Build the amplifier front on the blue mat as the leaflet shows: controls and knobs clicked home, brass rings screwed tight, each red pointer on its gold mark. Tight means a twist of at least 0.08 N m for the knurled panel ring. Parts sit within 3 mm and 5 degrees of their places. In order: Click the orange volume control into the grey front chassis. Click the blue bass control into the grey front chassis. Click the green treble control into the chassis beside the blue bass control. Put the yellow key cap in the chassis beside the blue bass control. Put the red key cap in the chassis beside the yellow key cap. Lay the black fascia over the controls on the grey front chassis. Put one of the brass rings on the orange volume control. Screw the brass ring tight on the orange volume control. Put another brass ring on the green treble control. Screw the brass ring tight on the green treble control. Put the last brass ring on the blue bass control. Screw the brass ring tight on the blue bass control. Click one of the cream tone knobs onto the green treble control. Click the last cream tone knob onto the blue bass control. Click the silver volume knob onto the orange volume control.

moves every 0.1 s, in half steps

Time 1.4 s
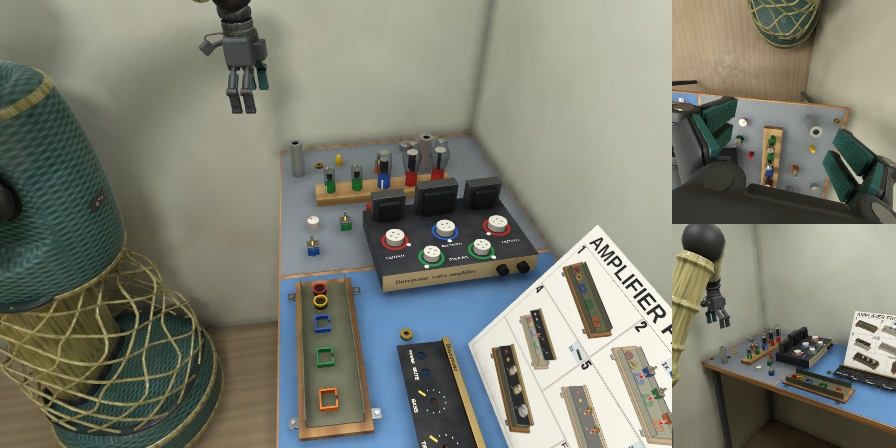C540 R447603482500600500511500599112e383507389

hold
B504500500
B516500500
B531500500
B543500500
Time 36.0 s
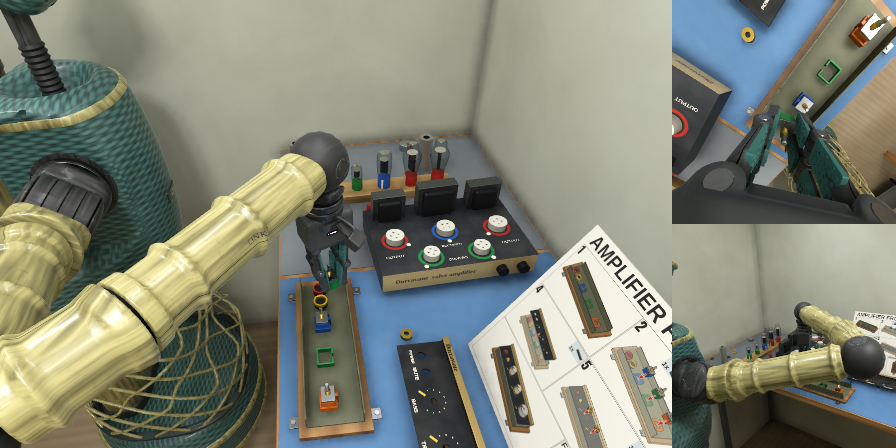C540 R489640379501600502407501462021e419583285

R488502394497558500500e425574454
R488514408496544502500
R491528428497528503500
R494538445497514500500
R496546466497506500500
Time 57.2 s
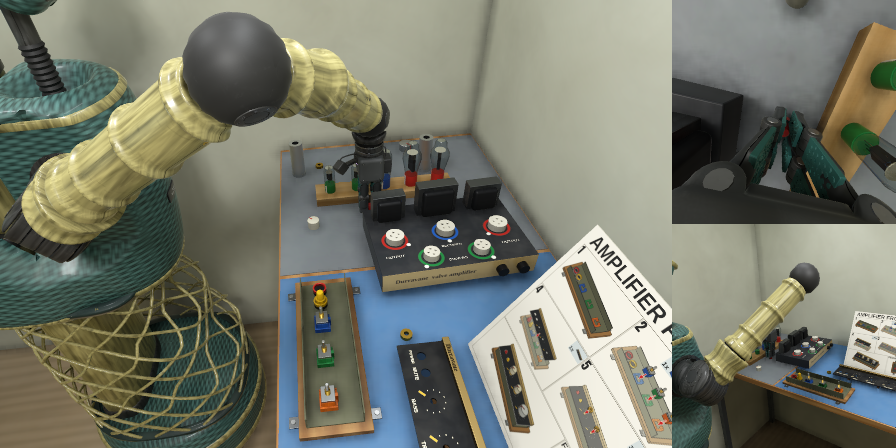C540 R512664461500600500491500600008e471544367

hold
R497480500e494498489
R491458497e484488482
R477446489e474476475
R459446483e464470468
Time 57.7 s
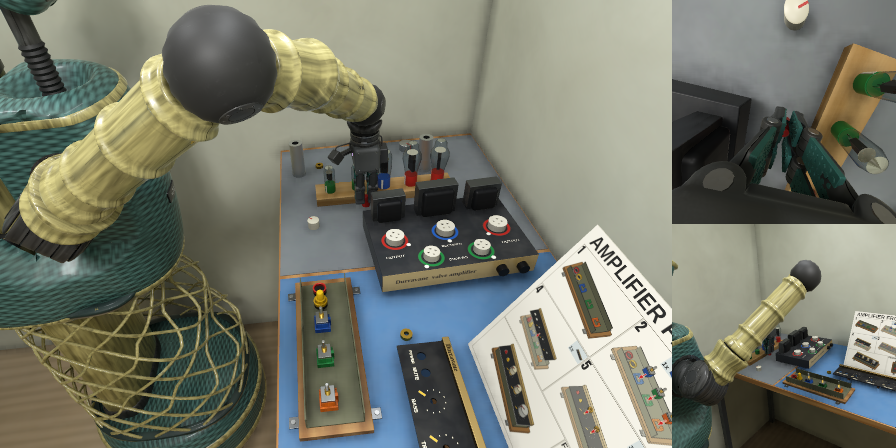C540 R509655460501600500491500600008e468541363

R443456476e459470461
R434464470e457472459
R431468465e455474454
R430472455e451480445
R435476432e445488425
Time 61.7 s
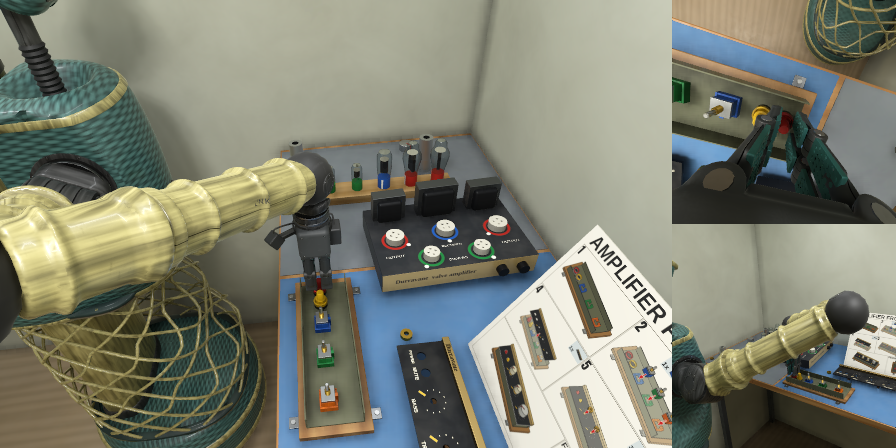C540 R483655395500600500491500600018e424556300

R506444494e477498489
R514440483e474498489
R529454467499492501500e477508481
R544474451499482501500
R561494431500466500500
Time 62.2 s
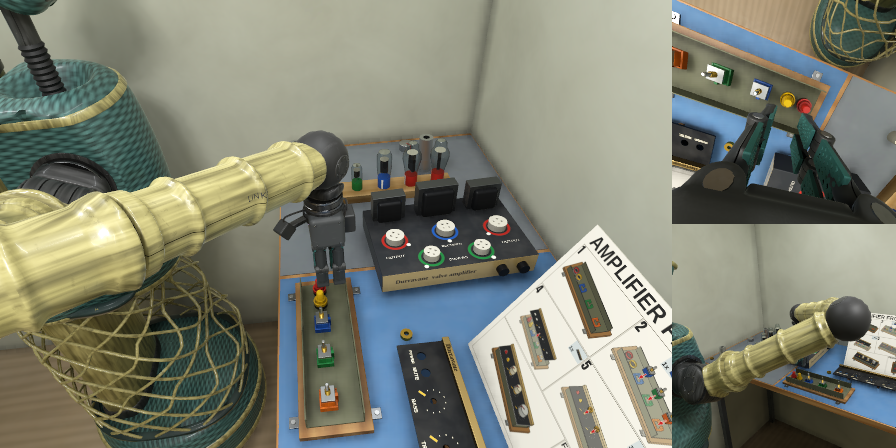C540 R489644388500600500485500599031e418558295

R570506418500450500500
R577510411499436499500e498552473
R579512409499428499500e502550477
R577512411499426499500e508542486
R573510415499426499500e510534490
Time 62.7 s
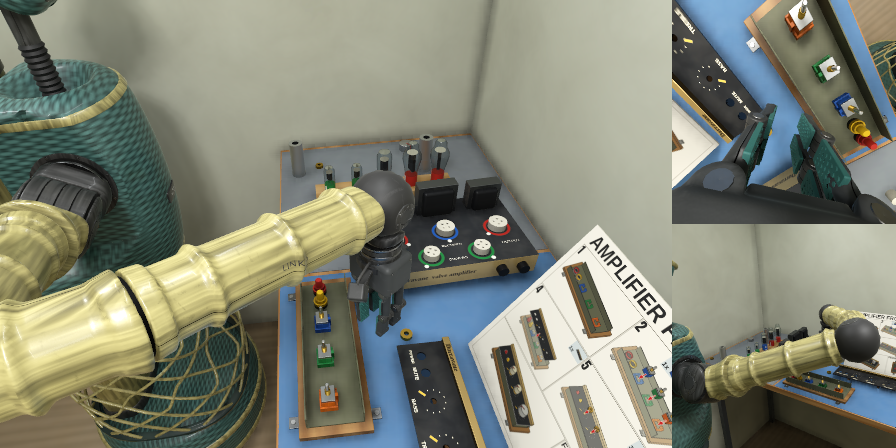C540 R512646362500600501426499568031e418571289

R573510415499424499500
R574510413499426499500
R577510413499430499500
R579510412497434497500e526518505
R572512419497446497500e527518506
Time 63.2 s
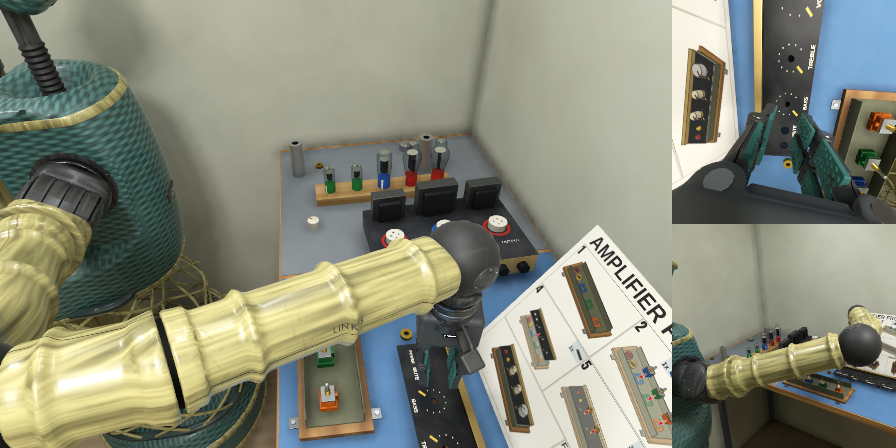C540 R533649337499600501400499508031e423576289

R561516428499458499500e529510511
R545524447499474499500
R532532467497488497500
R518532481
R507526493
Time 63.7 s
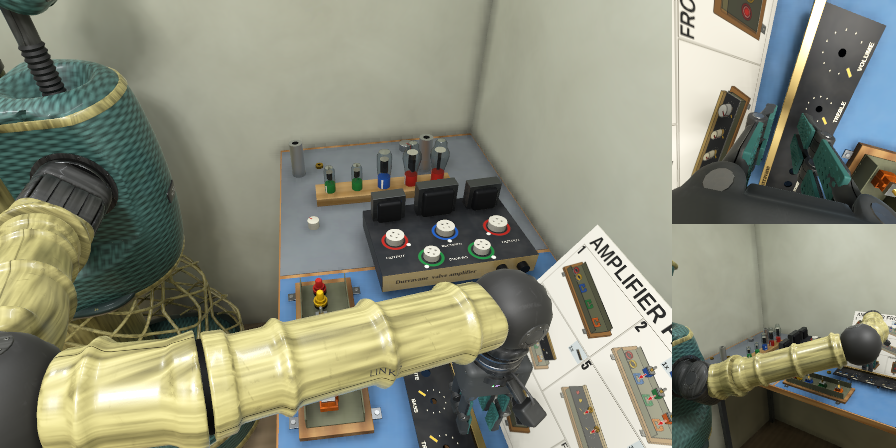C540 R543656326500600500400500492031e429579291

R500514500
R500504503
R500500503
hold
hold
hold
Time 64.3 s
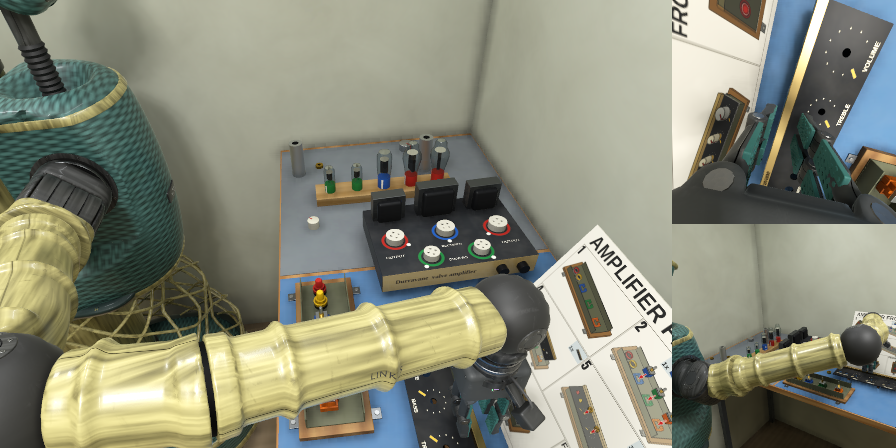C540 R543658326500600500400500492031e429579291

R500508503
R502518504
R502522504
R500516503
R499508501
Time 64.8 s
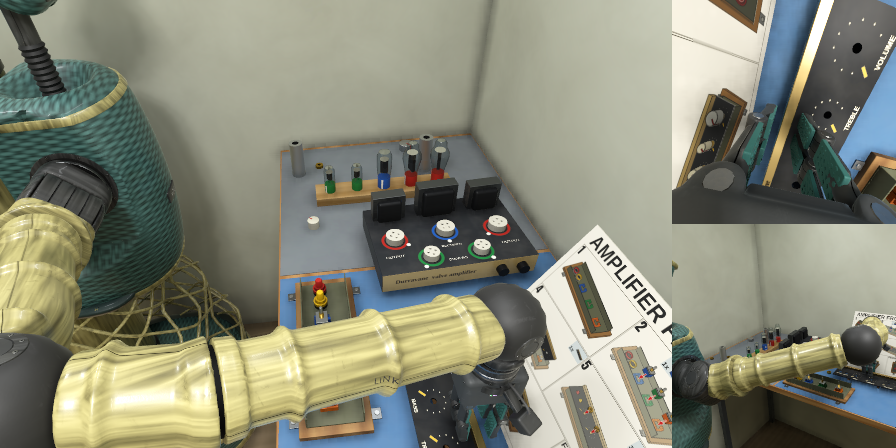C540 R543662327500600500400500492031e431580291

hold
hold
R500498500500500500470
hold
hold
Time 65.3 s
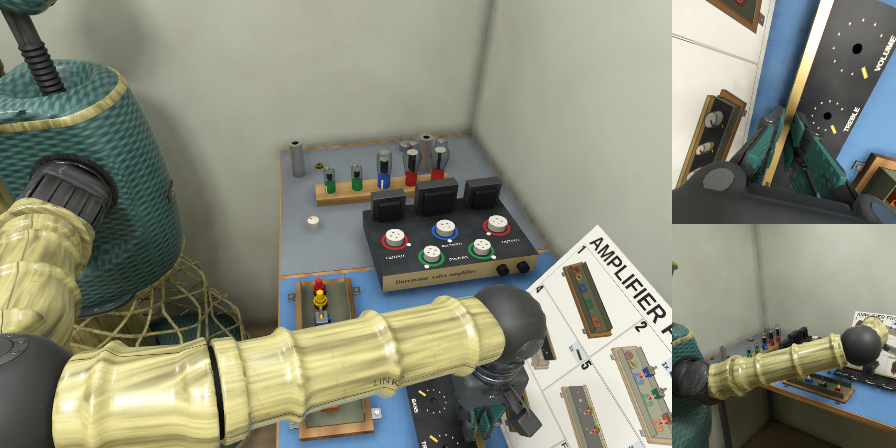C540 R543662326500600500400500492012e431580291

hold
hold
hold
R499478504
R493454507
R476436522e476490491
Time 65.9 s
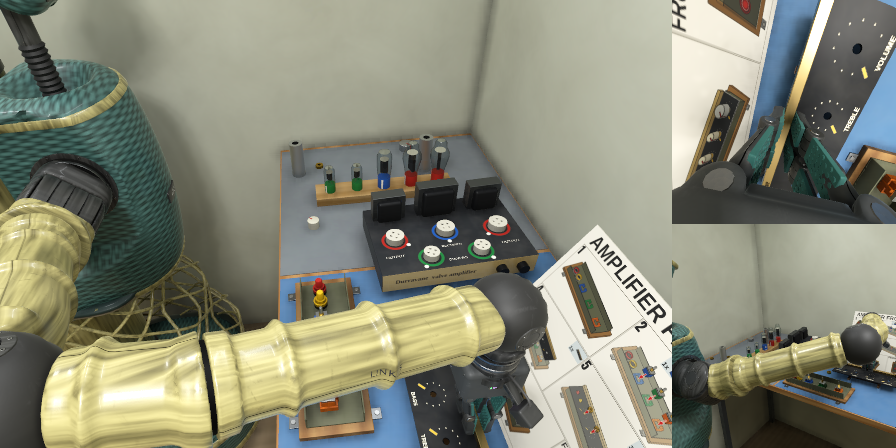C540 R542656328500600500400500492012e429578291

R460430536
R442436552
R428448564
R420462570e460508478
R417470573501498501500e466512481
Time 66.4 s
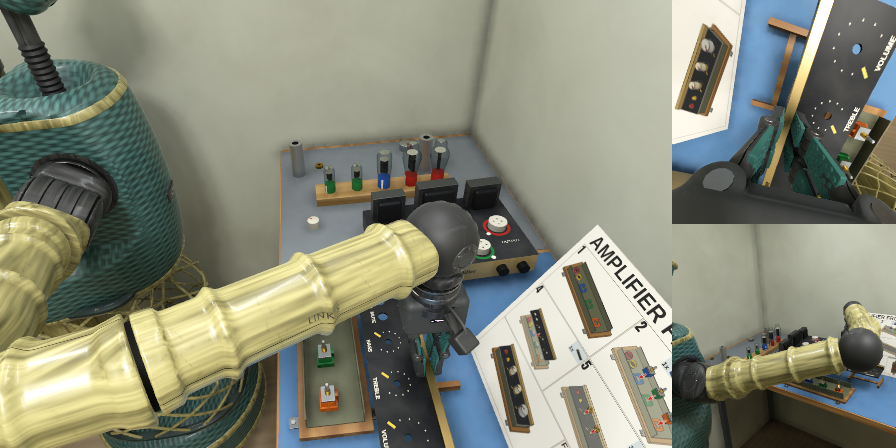C540 R523642343501600499400501492012e419577286

R417478573
R415484574
R418492571
R424502565
R440518551
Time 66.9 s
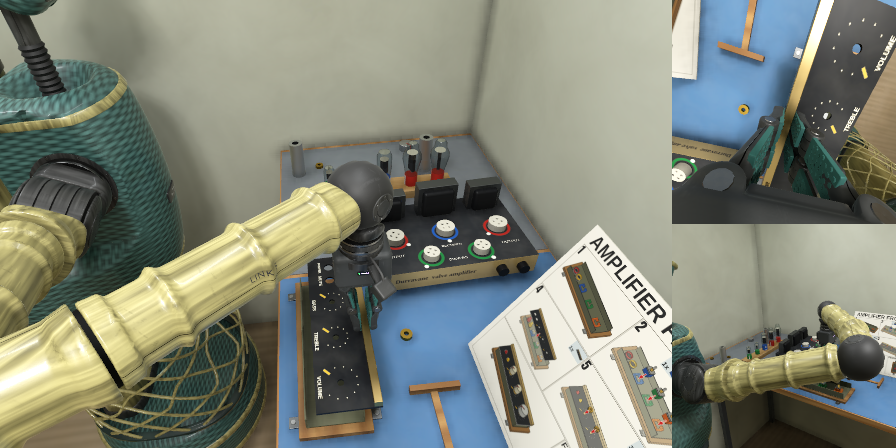C540 R502640362501600499400501491012e411579283

R460528536
R479528519
R490524507
R497512503
hold
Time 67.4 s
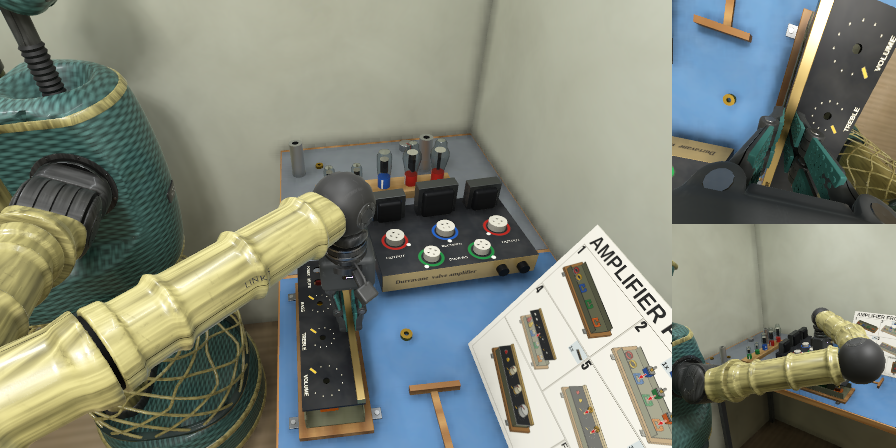C540 R498647365501600500400501491012e411581282

R500498503
hold
hold
R499506501
R499512501e503512497
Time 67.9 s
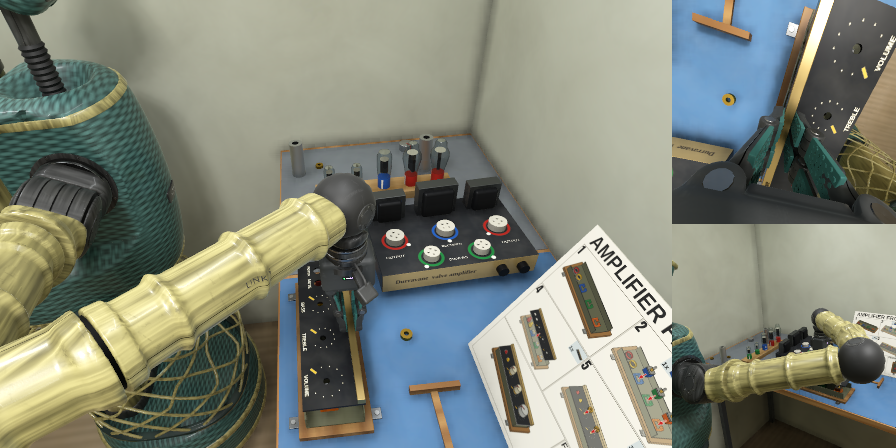C540 R498648365501600500400501491012e411581282

R499516501
R499516501
R499514501
R499512501
R500514503
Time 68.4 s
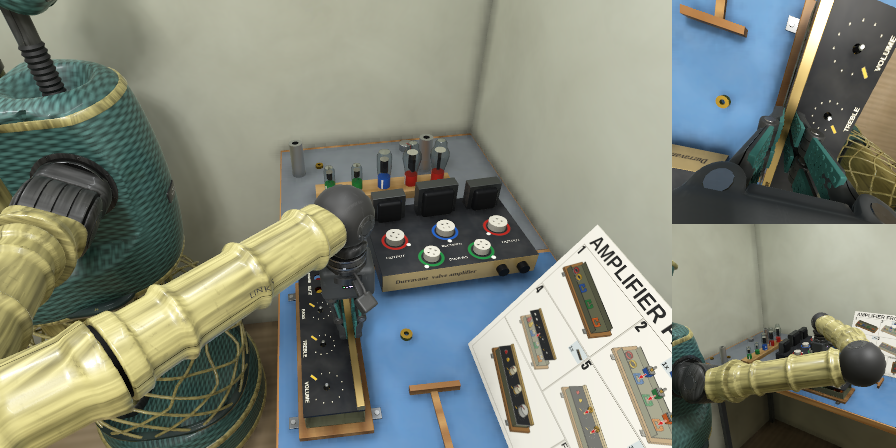C540 R498652365500600500400500491012e412583282

R501514501
R500512500
R499510501
R499506501
hold
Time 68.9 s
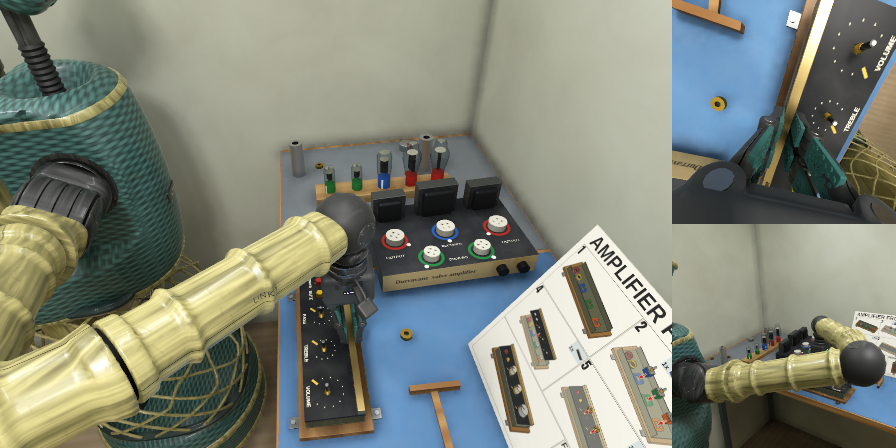C540 R498656365500600500400500491012e412583282

hold
R499500501500502500510
hold
hold
hold
hold
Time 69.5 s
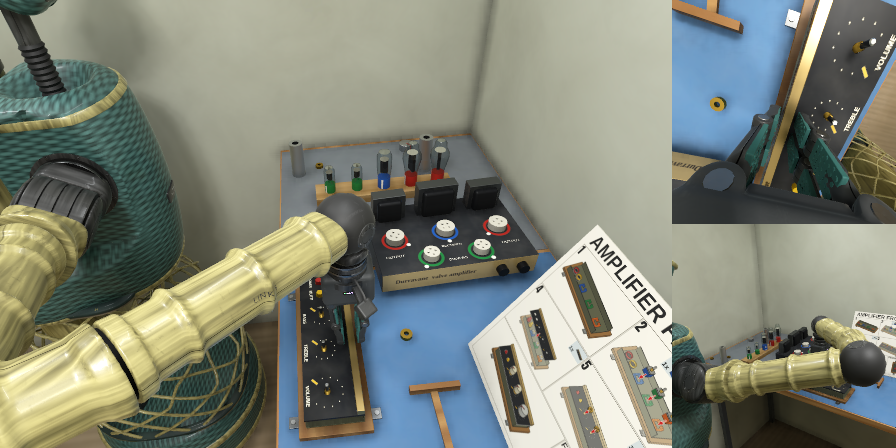C540 R498656365500600500400500492022e412583282

hold
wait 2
R501482501
R509464503500500500513
R526460505
R543470510
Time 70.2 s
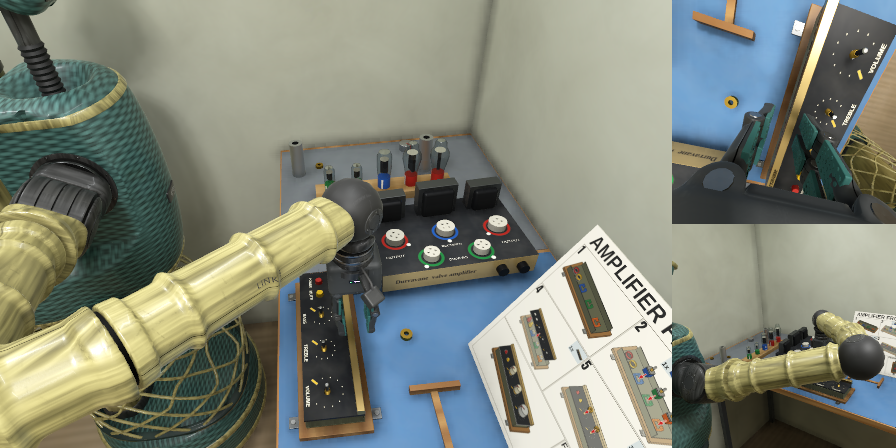C540 R500650366500600500400500492036e413580283

R567490514e550460534
R584510516e566464544
R582532515
R568544513
R544548509
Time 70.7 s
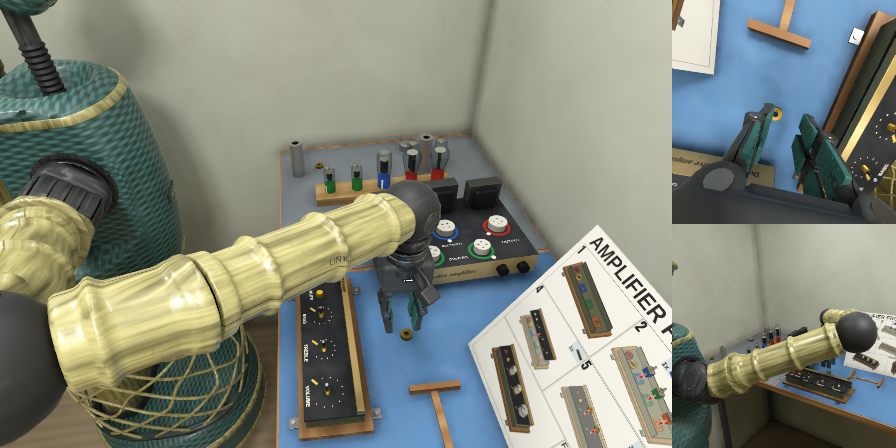C540 R522656369499600500400499492035e430571295

R523546505
R510538501
R501524501
R499512501
hold
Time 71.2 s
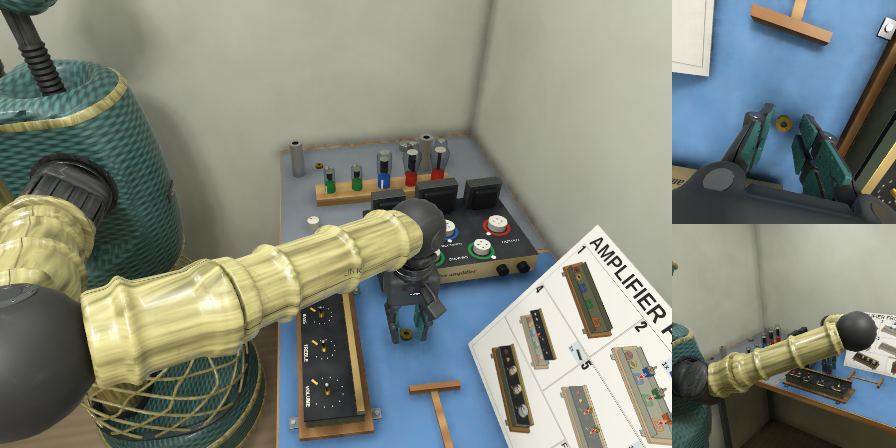C540 R524663370500600500400500492035e434572297

hold
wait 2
R500508503e501510496
R500516503
R500516500
R499510501
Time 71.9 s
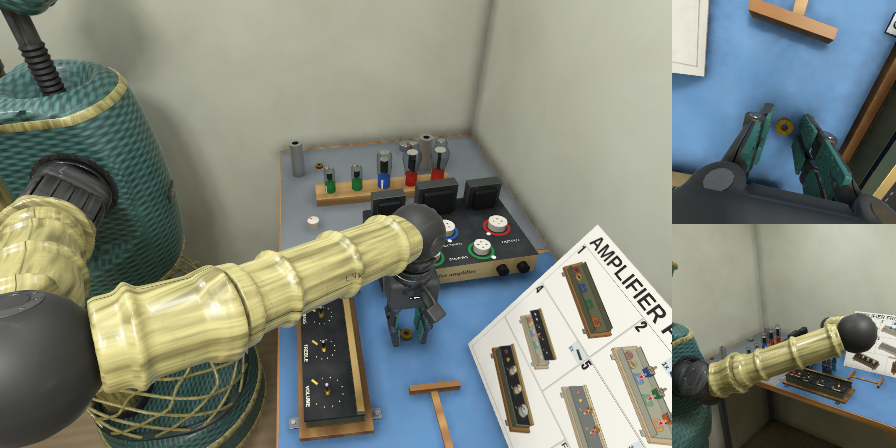C540 R524666370500600500400500492035e435573297

R499506501
hold
hold
R499498501500500500465
hold
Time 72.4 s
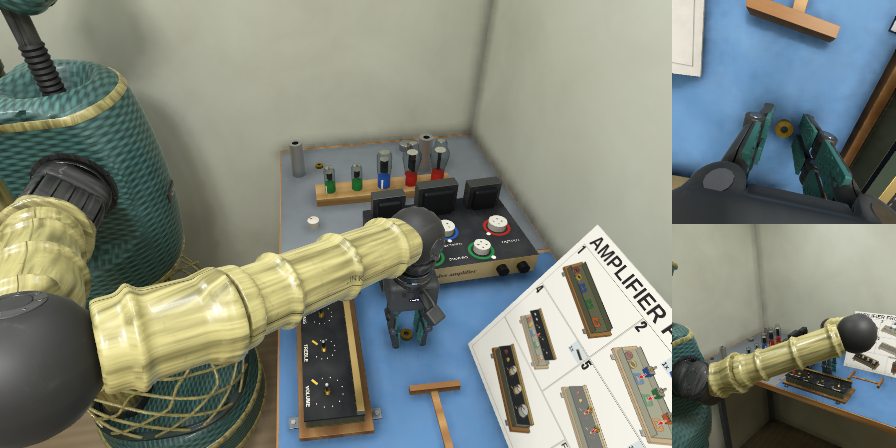C540 R524667370500600500400500492030e435573297

hold
hold
hold
hold
R499478499
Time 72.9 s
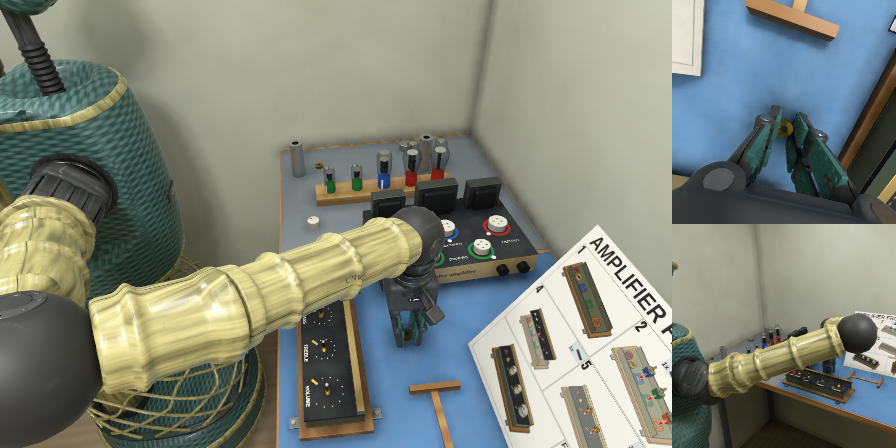C540 R524666370500600500400500492018e435573297

R496456496500496500500
R480438486500478500500
R465432473500456500500
R452438457500432500500e435532452
R444450452500414500500e429550446
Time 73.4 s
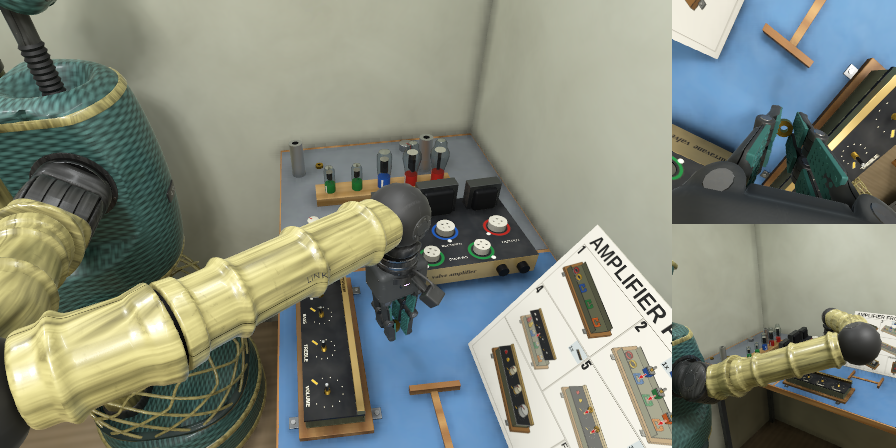C540 R515650362501600500412501453018e423575289

R441464449499406501500e431558451
R439472450499404501500
R439478448499402501500
R436482445499404501500
R432486444499412501500
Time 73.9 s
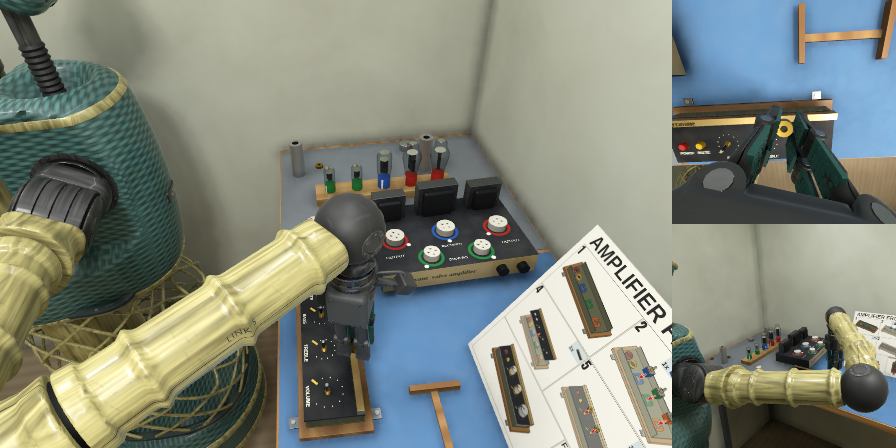C540 R498643348501600501482501402018e404595276

R434490445499424501500
R442500450497448503500
R454512461499476504500
R471520478
R487520490499498501500
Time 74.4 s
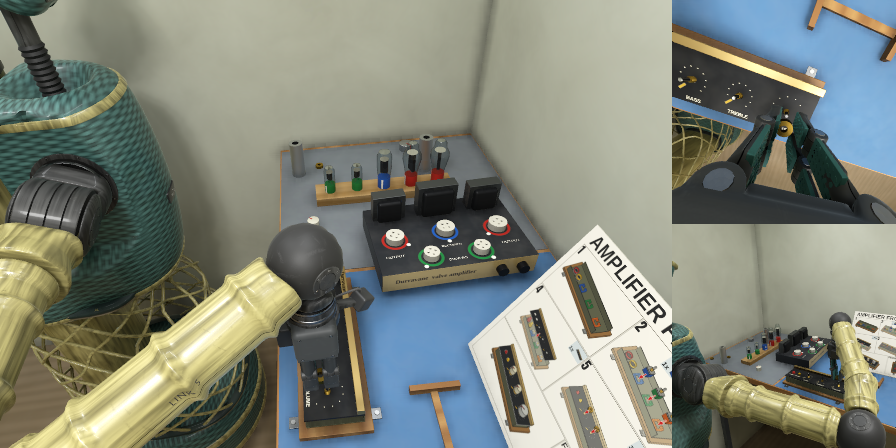C540 R486645337500600501514501401018e390618271

R494512497
R499504501
hold
hold
hold
R506506503
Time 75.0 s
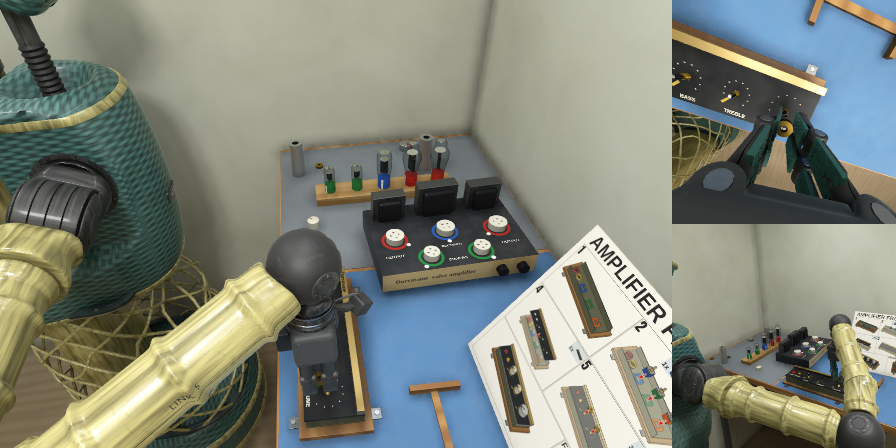C540 R486647337500600500514500401018e390620271

R511512503
R511516503
R507520504
R503522503
R500520500
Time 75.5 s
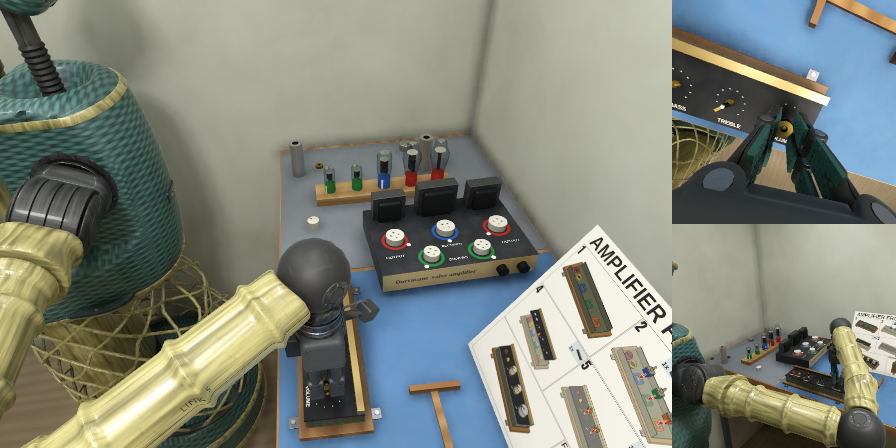C540 R488652337499600500514500401018e391618271

R500518500
R500516503
R499510501
hold
hold
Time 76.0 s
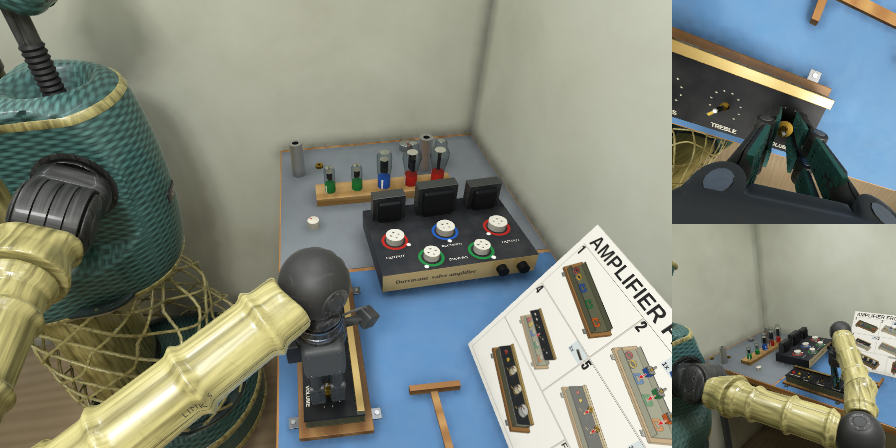C540 R488654337500600500514500401018e390620271

R499504501500544500500
R499504501500586500500
R499504501500600500500
R499504501500602500500
R499504501500604500500
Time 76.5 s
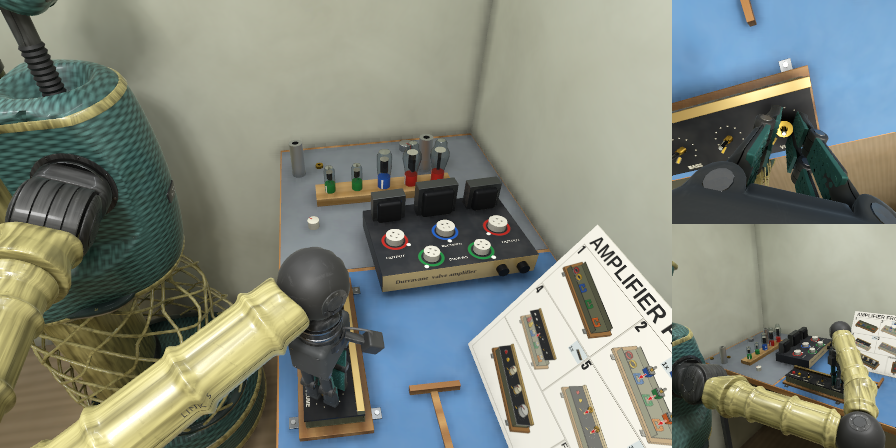C540 R488655337500600500447500415018e390620271

R499504501500604500500
R499502501500604500500
R500502500500602500500
R500502500500602500500
R499502501500602500500
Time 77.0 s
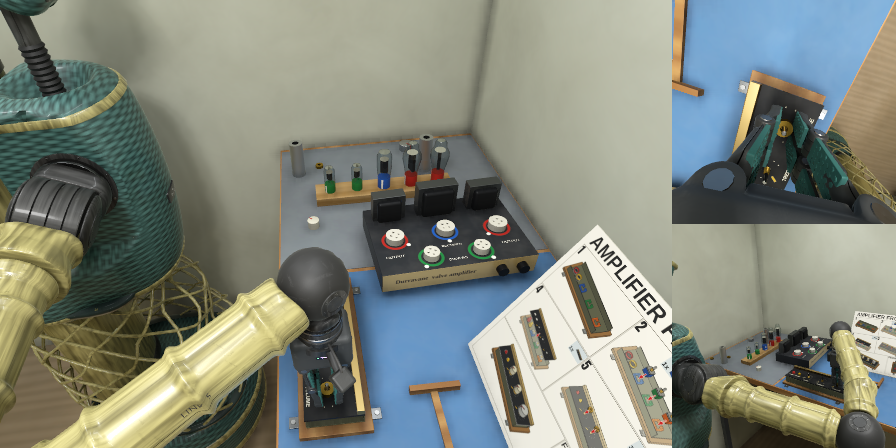C540 R488655337501600500400501497018e390620271

R499502501500604500500
R500502500499604501500
R499502501499602501500
R499502501500602500500
R499502501500602500500
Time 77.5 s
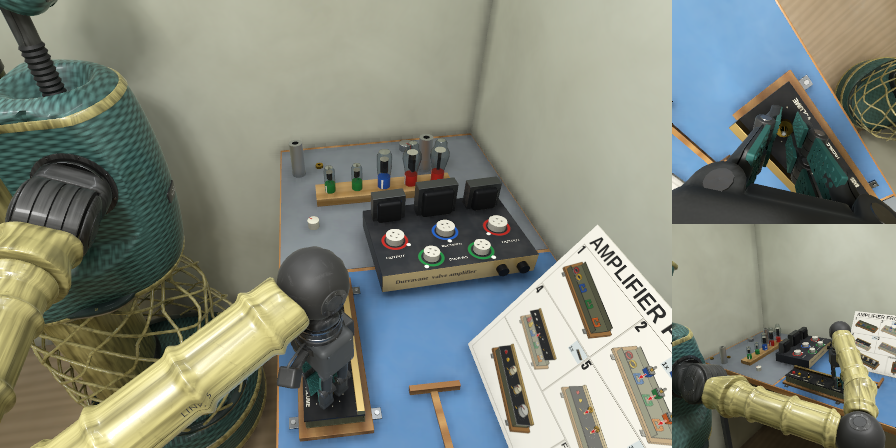C540 R488655337501600500434500575018e390620271

R499502501499604501500
R499502501499604501500
R500502500500602500500
R499502501500602500500
R499502501500602500500
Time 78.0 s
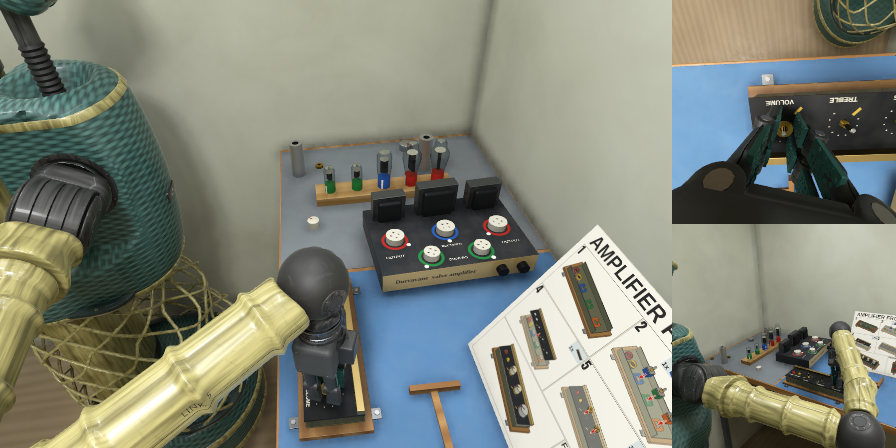C540 R488655337501600500534500594018e390619271

R499502501499604501500
R499502501500604500500
R499502501500604500500
R499502501501602501500
R499502501501602501500
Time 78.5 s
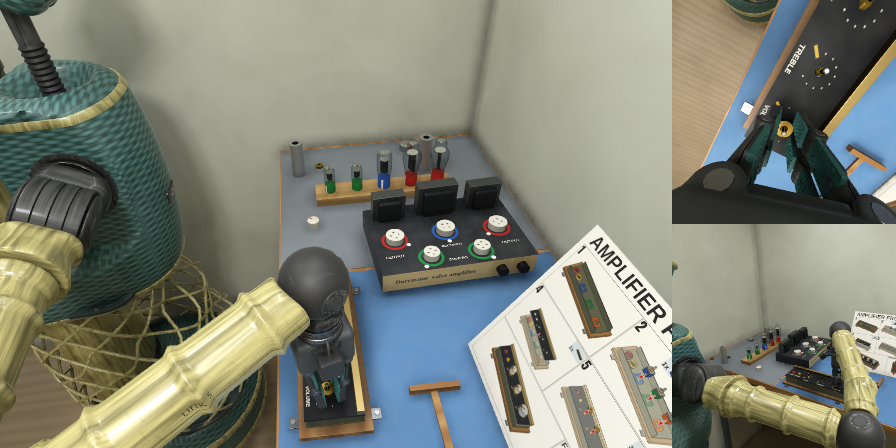C540 R488655337500600500594500533018e390619271

R499502501500602500500
R499502501500576500500
R499502501500534500500
hold
hold
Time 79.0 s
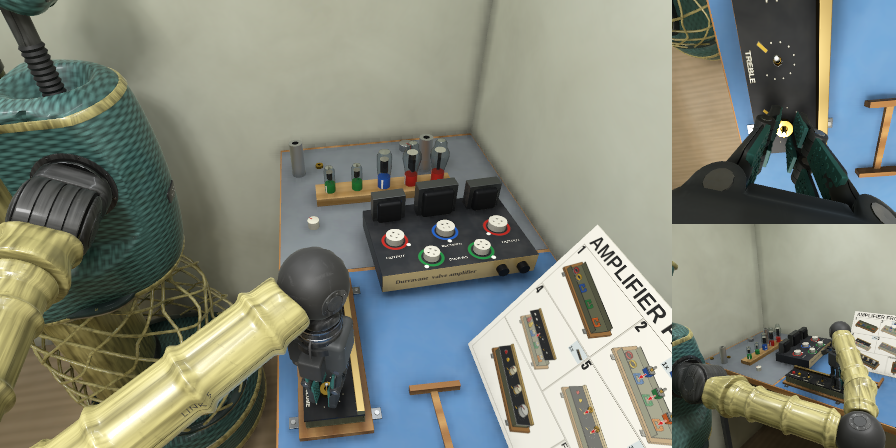C540 R488655337500600500596500471018e390619271

R499502501501500501510
R499502501501500501509
hold
hold
R500498500500490500500
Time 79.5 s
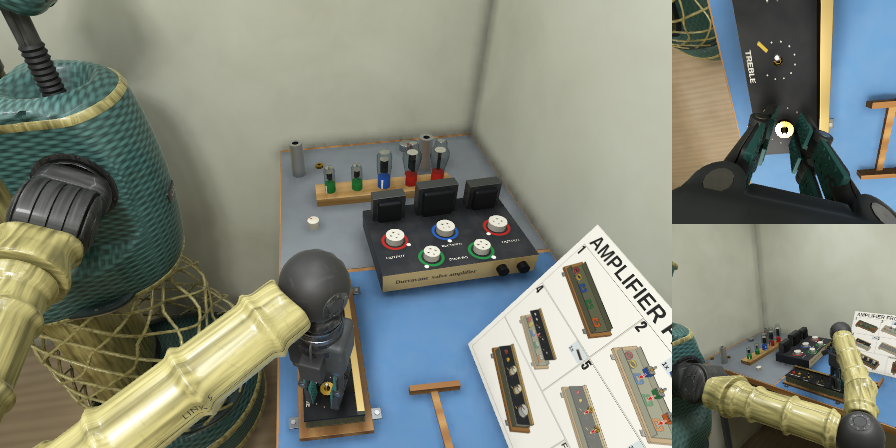C540 R488655337500600501596500471027e390620271

R500498500500452500500
R499498501499416499500
R499498501499402499500
R500498503500400500500
R501500501500398500500
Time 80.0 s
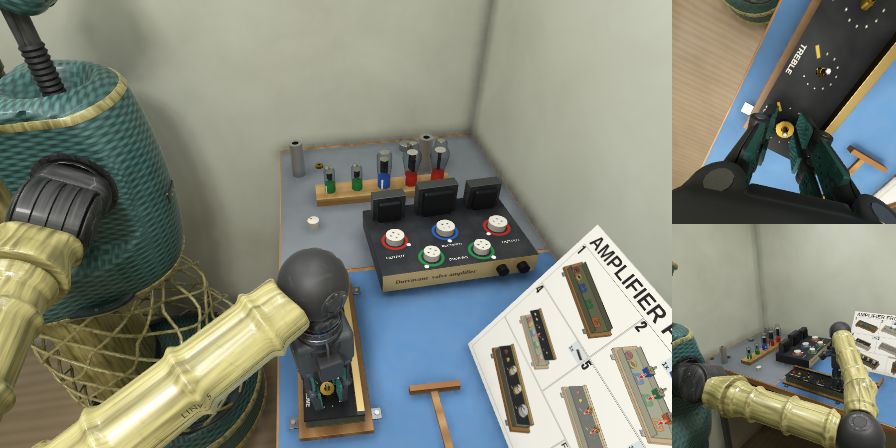C540 R488655337500600500591500542027e390619271

R500500500500398500500
R499500501500398500500
R499498501500400500500
R500498503500398500500
R501498501500398500500
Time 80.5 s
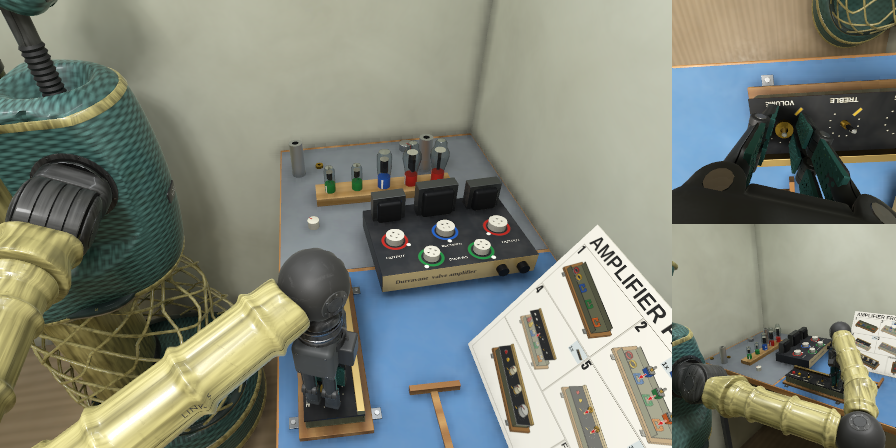C540 R488655337500600500516500599027e390619271

R500500500500398500500
R499500501500400500500
R499500501500400500500
R499498501500400500500
R499498501500398500500
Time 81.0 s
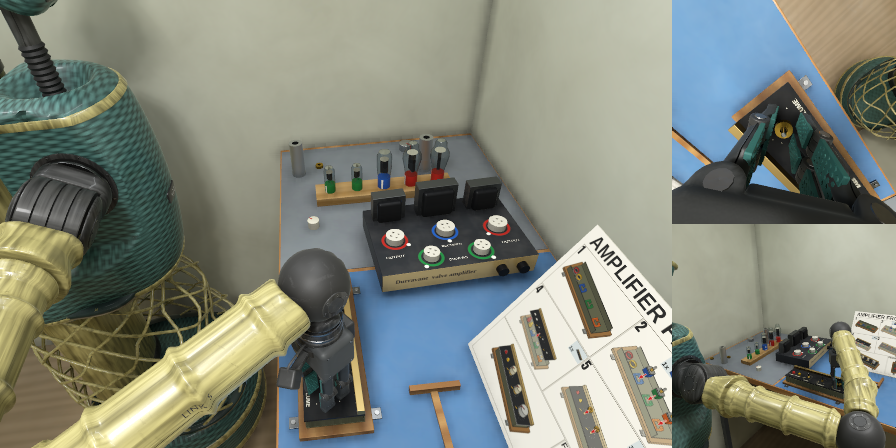C540 R488655337500600500435500576027e390619271

R500498500500398500500
R501500501500398500500
R500500503501398499500
R499500501501400499500
R499498501500400500500
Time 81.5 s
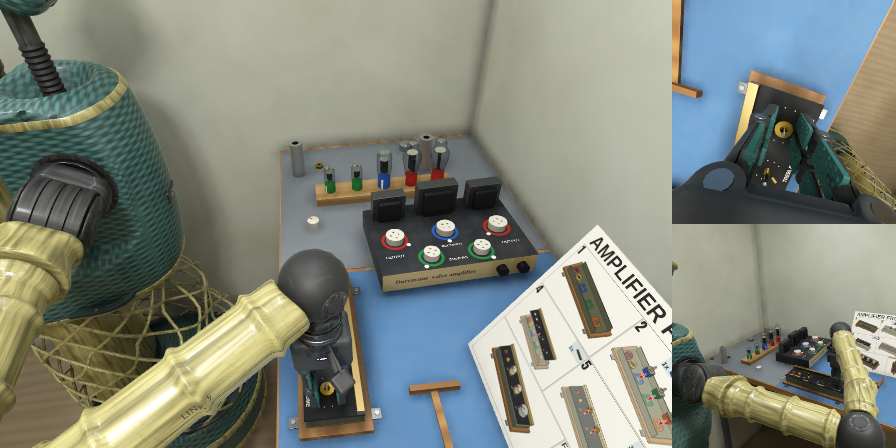C540 R488655337500600501402500479027e390620271

R499498501500398500500
R500500503500398500500
R500500500500400500500
R500498500500398500500
R499498501500398500500
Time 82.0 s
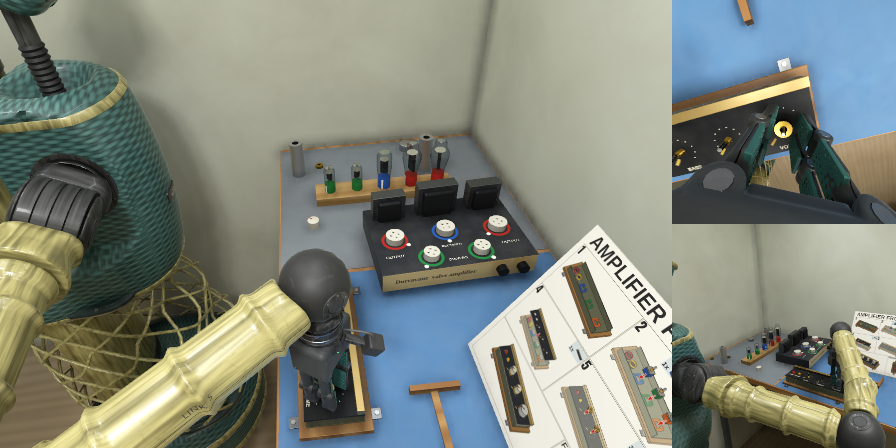C540 R488655337500600500463500407027e390619271

R499500501500402500500
R500500503500428500500
R501500501500468500473
R500498500500492500500
hold
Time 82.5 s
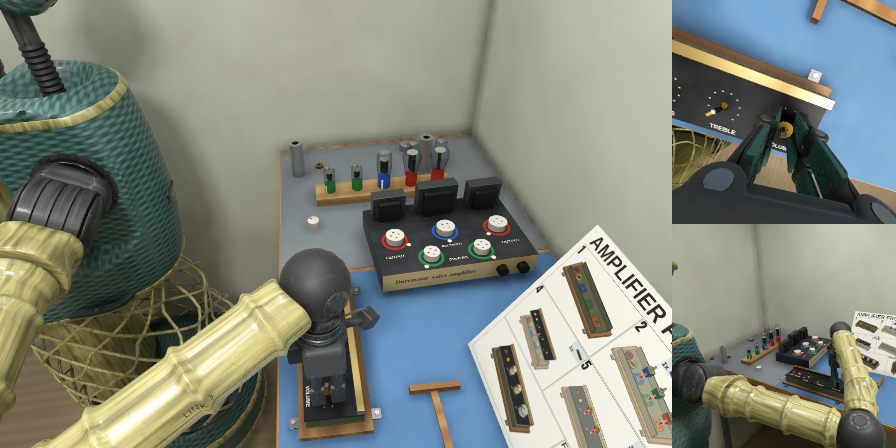C540 R488655337500600500515500401019e390619271

hold
R499498501500502500500
R499498501500532500500
R499498501500574500500
R499498501500594500500
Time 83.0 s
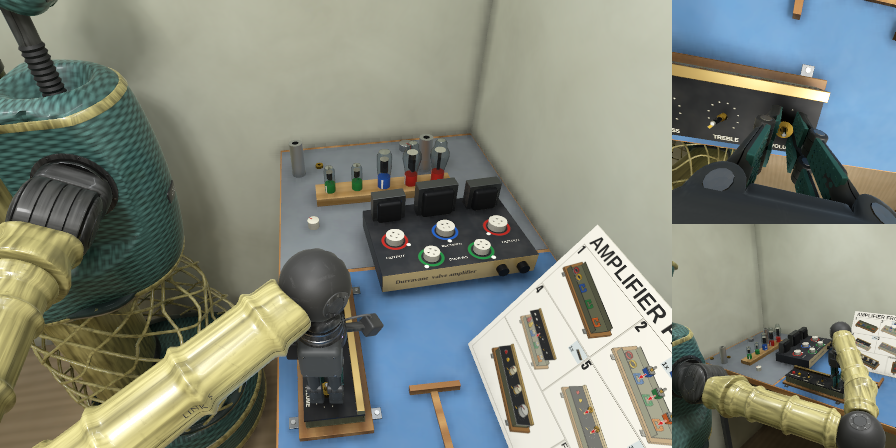C540 R488655337500600500488500401018e390619271

R499498501500600500500
R499498501500602500500
R499498501500602500500
R499498501500602500500
R499498501500602500500
